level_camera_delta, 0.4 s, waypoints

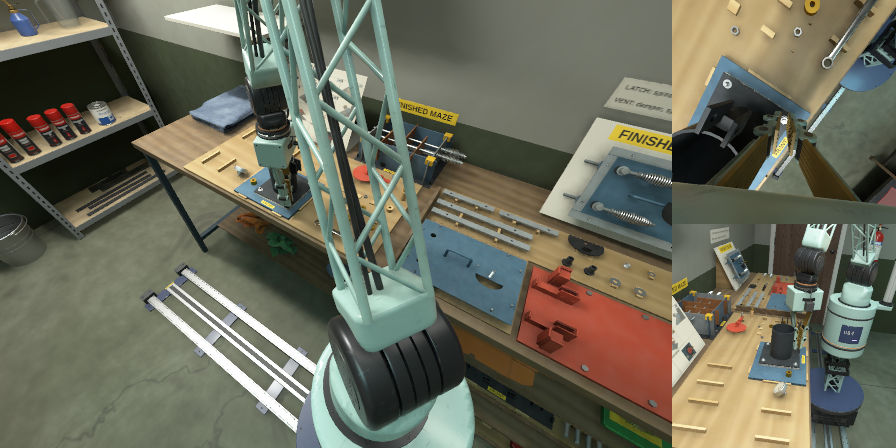R -163 624 674, 0 100 0, -14 0 -99, 11. Base. Camera 678, 0 74 67, 100 0 0

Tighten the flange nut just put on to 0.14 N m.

R500500500500521500489 B500500500
